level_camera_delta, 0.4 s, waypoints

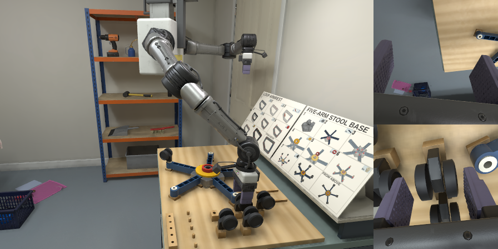R 201 475 715, -4 100 0, -15 0 99, 63. L 352 94 1403, 0 100 0, -20 0 -98, 94. Base. Camera 1406, 0 29 96, 100 -1 0

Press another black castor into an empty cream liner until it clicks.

R498554500500500500500 L500500500
